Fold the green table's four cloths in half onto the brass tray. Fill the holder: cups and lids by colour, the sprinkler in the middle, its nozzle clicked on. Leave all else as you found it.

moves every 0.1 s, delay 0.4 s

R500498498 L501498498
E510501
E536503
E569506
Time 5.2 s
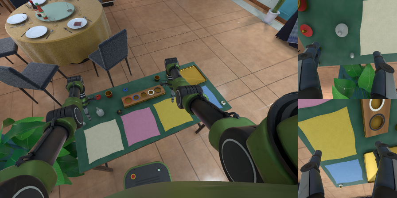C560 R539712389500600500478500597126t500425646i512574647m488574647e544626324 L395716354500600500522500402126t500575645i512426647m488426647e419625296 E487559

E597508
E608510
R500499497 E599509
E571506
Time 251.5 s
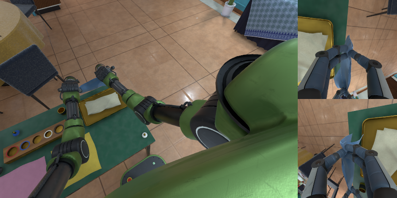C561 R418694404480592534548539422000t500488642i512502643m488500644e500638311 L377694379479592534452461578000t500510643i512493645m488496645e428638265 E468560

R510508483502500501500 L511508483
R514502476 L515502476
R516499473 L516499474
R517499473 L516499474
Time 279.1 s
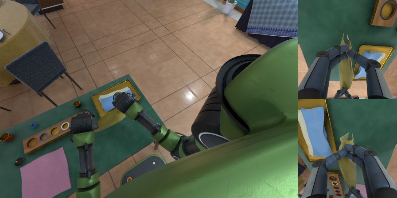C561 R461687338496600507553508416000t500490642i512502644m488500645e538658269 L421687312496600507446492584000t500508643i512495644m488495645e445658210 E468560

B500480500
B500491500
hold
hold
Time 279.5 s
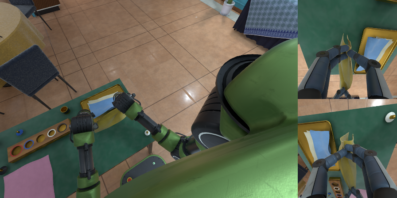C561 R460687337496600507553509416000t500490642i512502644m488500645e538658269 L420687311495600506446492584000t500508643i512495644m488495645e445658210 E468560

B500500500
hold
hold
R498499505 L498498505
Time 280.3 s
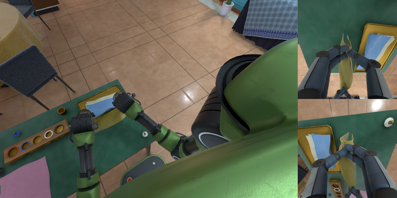C561 R461687338496600508553509416000t500490642i512502644m488500645e540658271 L421687312496600507446492584000t500508643i512495644m488495645e447658212 E468560

R471495541504500503500 L471495541505500503500
R472496541504500503500 L471496541505500503500
R472496541504500503500 L471497541505500503500
R472497540504500503500 L472498542504500503500
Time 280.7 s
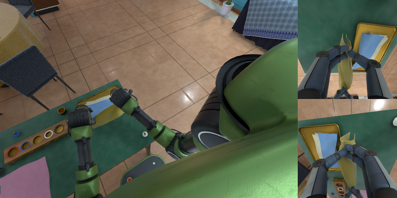C561 R456686344495599509553510416000t500490642i512502644m488500645e535657276 L416686318495600508446490584000t500508643i512495644m488495645e446658218 E468560

R472498541504500503500 L472498542504500503500
R472499542505500503500 L472499542505500503500
R472500542506500504500 L473499542506501503500
R473501542507500504500 L473501542507500504500
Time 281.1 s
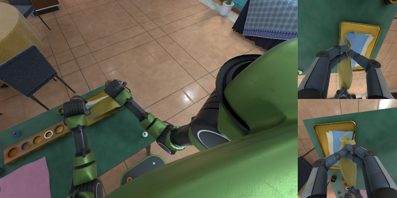C561 R445685360492599514553516417000t500490642i512502644m488500645e525655283 L405685334491599514447484583000t500508643i512495644m488495645e443656230 E468560

R474502542507500504500 L473502542507500504500
R474504542507500505500 L473504542507500504500
R474506542507500505500 L474506542507500504500
R475507540507500504500 L475507540507500504500
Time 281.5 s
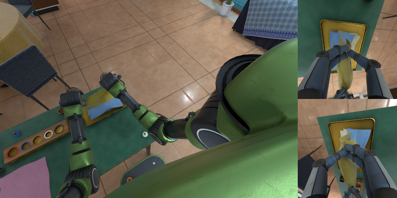C561 R435685374489598519552522418000t500491642i512502644m488500645e516652292 L395685349488598519448478582000t500508643i512495644m488495645e438652242 E468560

R477507537506500504500 L478507536507500504500
R482506529505500503500 L482506529506500504500
R488504521504500503500 L488504521
R493502512503500502500 L493502512
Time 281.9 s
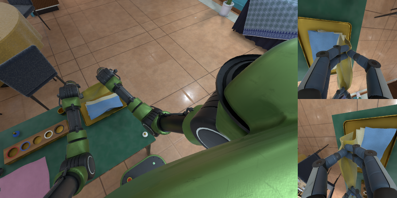C561 R426687389484595526551530420000t500491641i512502644m488500645e509647300 L386687364484595526449470580000t500508643i512495644m488495645e434647252 E468560

hold
hold
hold
L501499499501500500500
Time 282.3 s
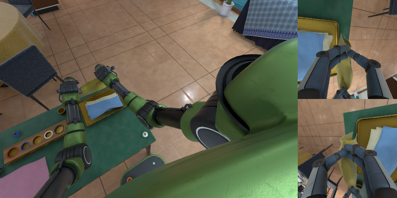C561 R420689399481593531550536421000t500491641i512502644m488500645e503641307 L380689373481593531450464579000t500508643i512495644m488495645e430642260 E468560

hold
hold
hold
hold
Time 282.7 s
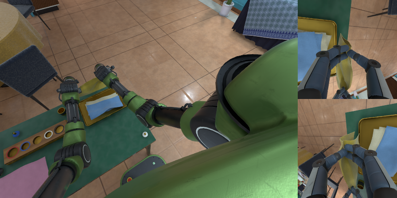C561 R419689400480593532549537422000t500491641i512502644m488500645e502640308 L379689374480593531450463578000t500508643i512495644m488495645e429641262 E468560

hold
R499502503501500501500 L498502503501500501500
R497505507502500501500 L496505507502500502500
R495511511504500502500 L494511512504500503500
R494516513505500503500 L494516513505500503500
R496522511505500504500 L495521511505500504500
R498523506505499504500 L498523506505500504500
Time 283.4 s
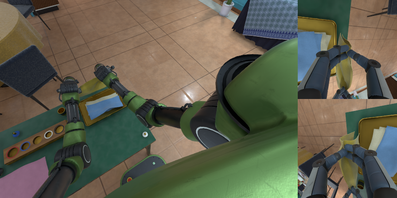C561 R419689400480593532549538422000t500491641i512502644m488500645e502640308 L379690375480593532450462578000t500508643i512495644m488495645e429641261 E468560

R503520496504499503500 L503520497505500503500
R508514487503499502500 L508513488
R512508480502500501500 L512507480
R514503477 L515504476
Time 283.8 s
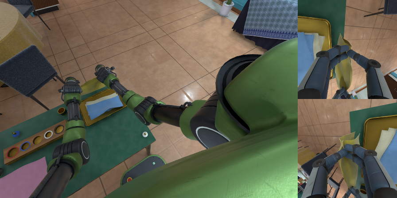C561 R417695404478590536548543423000t500491641i512502644m488500645e500638311 L377695379477590536451457576000t500508643i512495644m488495645e428639265 E468560

R515503476 L515503475
R516504476 L515504475
R515506476 L514505476
R516507476 L515507476
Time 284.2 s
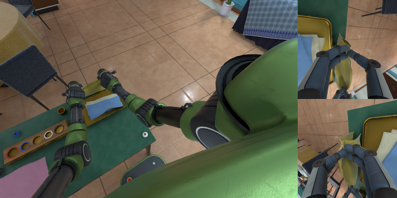C561 R419700402475588539548547426000t500491641i512502644m488500645e502641307 L379700377475588540453453574000t500508643i512495644m488495645e430641261 E468560

R515508476 L515508476
R515509477 L515509476
R514511477 L514511477
R514512478 L514513478
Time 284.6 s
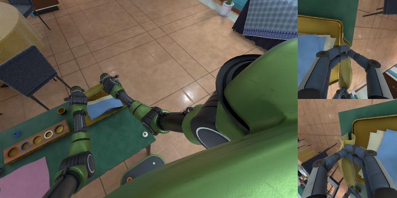C561 R424702394475588540547547426000t500491641i512502644m488500645e509647301 L383702369475588540453452574000t500508643i512495644m488495645e434647253 E468560

R514513478 L513514478
R514513478 L513513479
R514514478 L513513479
R513513479 L514513479
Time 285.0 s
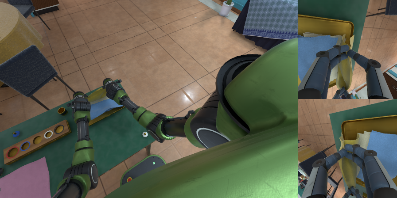C561 R428705387475588540547547426000t500491641i512502644m488500645e515651294 L388705361475588540453452574000t500508643i512495644m488495645e437651244 E468560

R513513480 L513513479
R511512482 L511512482
R509509486 L509510485
R506506490 L506507490
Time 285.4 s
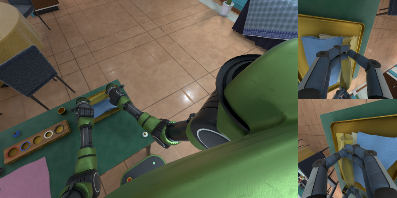C561 R433710380475588540547547426000t500491641i512502644m488500645e520654289 L392710354475588540453453574000t500508643i512495644m488495645e440654237 E468560

R504503494 L504503494
hold
hold
hold
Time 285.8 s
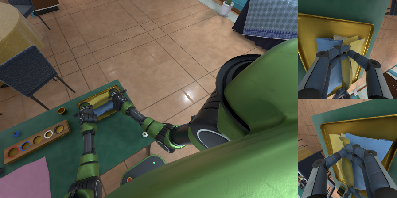C561 R437714374475588540547547426000t500491641i512502644m488500645e524655285 L396714349475588540453452574000t500508643i512495644m488495645e442655232 E468560

R501500497 L501500497
R502500495 L503500495
R504501493 L504501492500501500500
R505501491 L506502490
R506502490 L506502489
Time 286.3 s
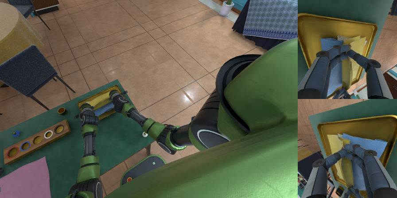C561 R438715372475588540547547426000t500491641i512502644m488500645e525656283 L397715347475588540453453574000t500508643i512495644m488495645e443656230 E468560

R507503489 L507502489
R507503490 L506502490
R506502491 L506503490
R505501492 L505502493
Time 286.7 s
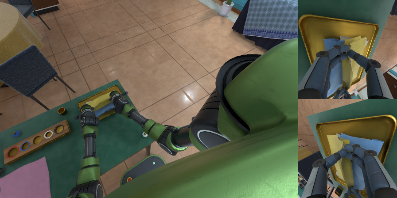C561 R438716371475588540547547426000t500491641i512502644m488500645e527656282 L398716345475588540453453575000t500508643i512495644m488495645e443656228 E468560

R504501494 L504501495
hold
hold
hold
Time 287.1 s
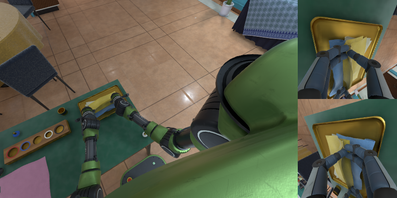C561 R440717368475588540547547426000t500491641i512502644m488500645e529656280 L400717342475588540453453575000t500508643i512495644m488495645e444657225 E468560

Rt500515493m500485492
Rt500509496i500495496m500493495 Lt500490495i500506497m500508496
Rt500496501i500509501m500509500 Lt500504500i500493501m500494500
Rt500487504i500519503m500518502 Lt500514502i500484502m500484501
Rt500484504i500519502m500521502 Lt500516503i500483502m500482502
Rt500488503
